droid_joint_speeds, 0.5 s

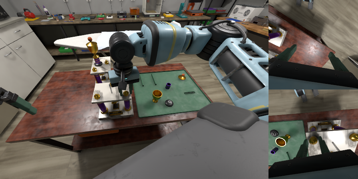R joints 131 33 -94 110 98 -88 87, 466 -115 181, 0 0 -100, 17 99 0, 35. L joints 128 54 -79 110 -81 104 -122, 477 265 246, 0 0 -100, 0 100 0, 110. Torso joints 334. Base. Head -26 49. Camera 208 -34 511, 59 -28 -76, -44 -90 0

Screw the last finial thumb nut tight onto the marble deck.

[-0.09, 0.00, 0.06, -0.01, -0.05, -0.04, -2.09, 0.68, -0.02, 0.00, -0.01, 0.00, -0.02, -0.02, 0.00, 0.00, 0.010, 0.000, 0.000, 0.000, 0.00, 0.00]
